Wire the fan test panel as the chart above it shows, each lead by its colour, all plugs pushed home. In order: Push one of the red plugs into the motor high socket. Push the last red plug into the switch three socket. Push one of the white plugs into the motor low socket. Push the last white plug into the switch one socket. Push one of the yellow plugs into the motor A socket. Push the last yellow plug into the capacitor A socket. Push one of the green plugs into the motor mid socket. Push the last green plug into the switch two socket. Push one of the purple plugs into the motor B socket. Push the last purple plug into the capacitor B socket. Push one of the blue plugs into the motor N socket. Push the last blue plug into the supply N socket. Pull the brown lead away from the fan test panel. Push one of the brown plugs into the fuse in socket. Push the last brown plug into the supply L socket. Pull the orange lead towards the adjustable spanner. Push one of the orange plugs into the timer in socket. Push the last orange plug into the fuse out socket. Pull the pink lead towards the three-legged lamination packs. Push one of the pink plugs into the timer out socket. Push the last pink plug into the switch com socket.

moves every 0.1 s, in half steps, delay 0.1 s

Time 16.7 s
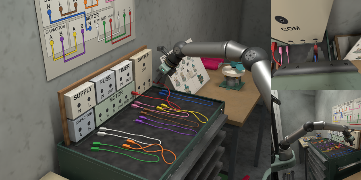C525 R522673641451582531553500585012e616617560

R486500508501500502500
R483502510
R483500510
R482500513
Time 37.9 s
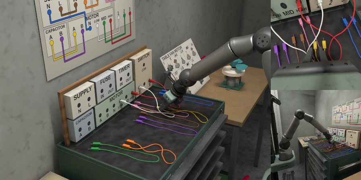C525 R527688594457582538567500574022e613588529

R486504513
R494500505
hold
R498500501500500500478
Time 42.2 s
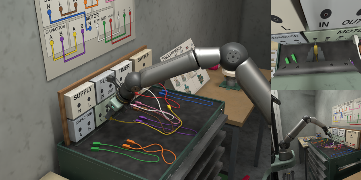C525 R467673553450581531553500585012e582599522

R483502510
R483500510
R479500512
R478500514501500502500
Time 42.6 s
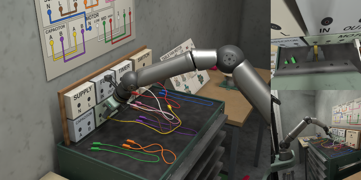C525 R464674555451581531553500585012e579602523

R476500515502500504500
R471500518503500507500
R474500516
R478500514
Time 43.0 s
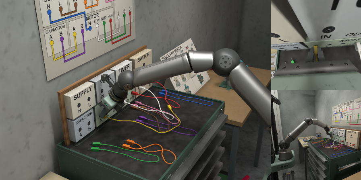C525 R461674557451582531554500584012e576605524

hold
hold
hold
hold
R490500507502500505500
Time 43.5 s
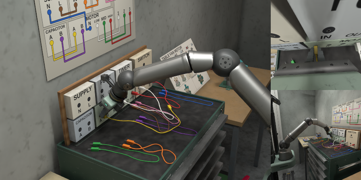C525 R461674557451582531554500584012e576605524

R498500501501500502500
R500500500
hold
hold
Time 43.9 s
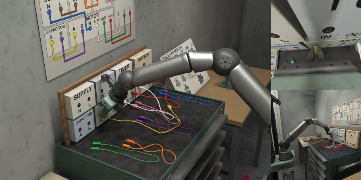C525 R461674557451581531554500584012e577604524

R500500500500500500510
hold
hold
hold
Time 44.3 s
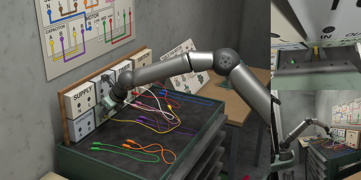C525 R461674557451581531554500584022e577604524

R505490498
R515472493
R537460499500506500500
R562462511500514500500e550456489
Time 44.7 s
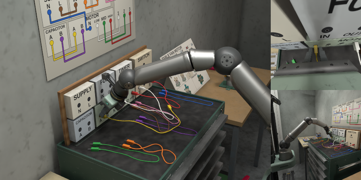C525 R463671556451581531554500584022e579602523

R580470526500522500500
R592484539499530498500
R597494544499532498500
R598496548500532500500
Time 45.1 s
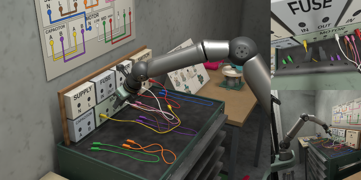C525 R480664562456581539567500575022e590592519

R598494548499534498500
R598494546499534498500
R599496545499532498500
R599494545499532498500
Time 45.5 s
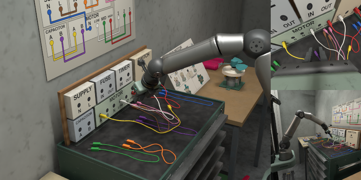C525 R502663572468581548583500555022e600585513

R594494543499532498500e536484488
R586496540499528498500
R572498533500524500500
R552498523500518500500
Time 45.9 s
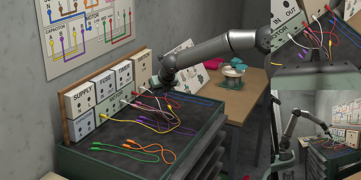C525 R523662581480582554594500534022e608581510

R531498515499510498500
R514500507
R503500501500502500500
hold
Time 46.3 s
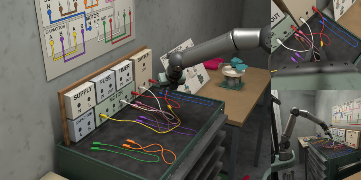C525 R531662585485582555597500526022e611580508

R500500500
hold
hold
R510506502
R520514506500502500500
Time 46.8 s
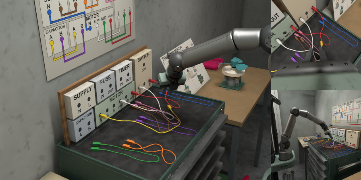C525 R531662585486582555597500525022e611580508

R531520510500504500500
R534522513500504500500
R531520510500504500500
R523516507
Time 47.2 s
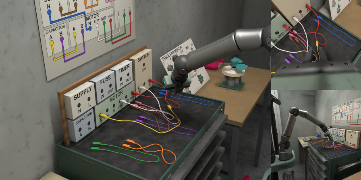C525 R538666587487582556597500522022e612579508

R512508503
R505502502
hold
hold
hold
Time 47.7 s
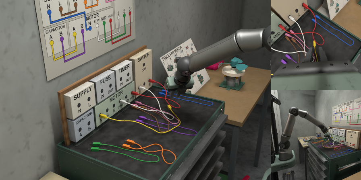C525 R540668588487582556598500522022e613579507

R496522500500502500500
R492546501
R489564505
R491570509500502500500
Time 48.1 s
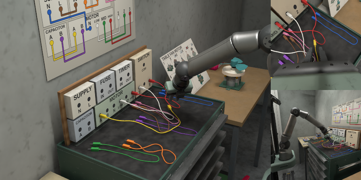C525 R539674588488582556598500521022e611580509

R493566514
R493552519
R495530524
R493514529
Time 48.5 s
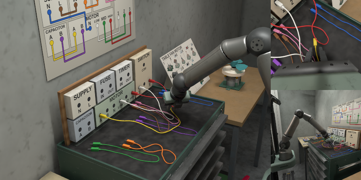C525 R537688592488582556598500520022e603585516

R492504532
R493502529
R496500520
R499500507
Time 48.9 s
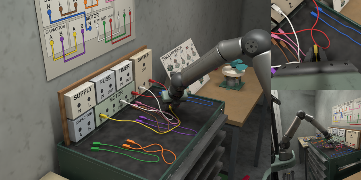C525 R536689598488582556598500520022e601588520

hold
R500500500500500500478
hold
hold
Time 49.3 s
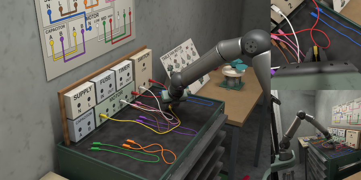C525 R536689599489582556598500520012e601588521

hold
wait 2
R503496483e507494492
R507492466e513486481
R510482458e516480473
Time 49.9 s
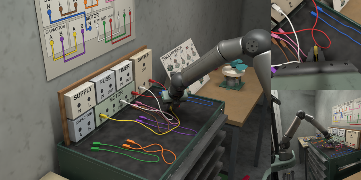C525 R537688596488582556598500520012e602587520

R508468459e522478466
R504442461e531476462
R494420463500498500500
R468430458500488500500
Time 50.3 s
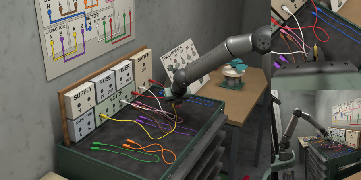C525 R538678587488582556598500521012e607582513

R439454448500478500500
R424476442500476500500
R417488437500480500500
R412494437500480500500
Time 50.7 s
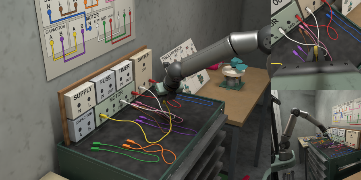C525 R524669575480582554594500535012e609580507

R412496437501478502500
R414496436501476502500
R413496434500476500500e467516510
R414496436500476500500e464518512
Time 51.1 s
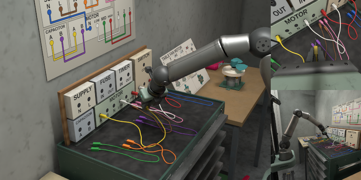C525 R504668561471582550586500551012e602583508

R414496436501476502500e459520507
R414498436501478502500e457522506
R414500436501478502500
R414504436500476500500
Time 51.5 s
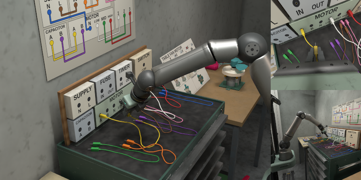C525 R485667547462582544576500565012e592587510

R415510433500476500500
R416518435501476502500
R417524439501476502500
R423524445501478502500
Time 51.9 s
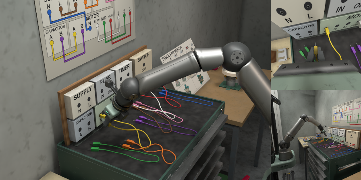C525 R466670532455581537563500578012e580595510

R429522455500482500500
R447514480500490500500e460542509
R462506504499496503500
R481500511499498503500
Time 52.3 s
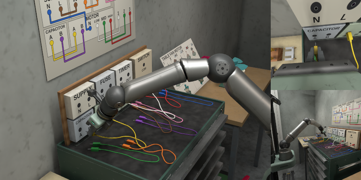C525 R452674525451581532554500584012e569605510

R493500503
hold
hold
hold
R492498506
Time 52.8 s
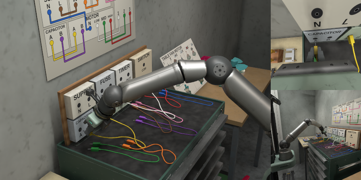C525 R450674526450581531553500585012e567607512

R485498511
R482502513
R481502511
R479500512
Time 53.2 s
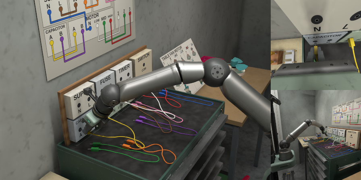C525 R447674528451581531553500585012e565610512

R476498515503500503500
R474500516
R471500519502500505500
R476500515
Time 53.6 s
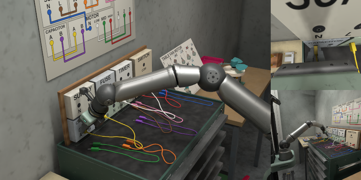C525 R444674530451581532554499584012e562614512

R476500515
hold
hold
R488500508502498505500
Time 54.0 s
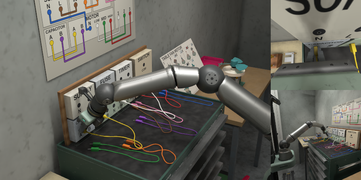C525 R443674530452582531554499584012e561615512

R498500501502498504510
R500500500501500502500
hold
hold
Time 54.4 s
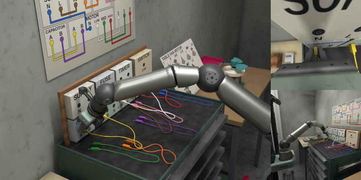C525 R443674530452582531554500584022e561614512

R502498499
R511484495
R518468492500498500500
R531460495498492501500
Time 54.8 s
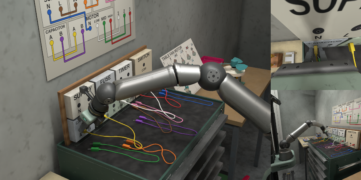C525 R445672529451581531553500585022e563612512

R539462500500484500500
R544470509500474500500
R545482513499468498500
R547488516499468498500
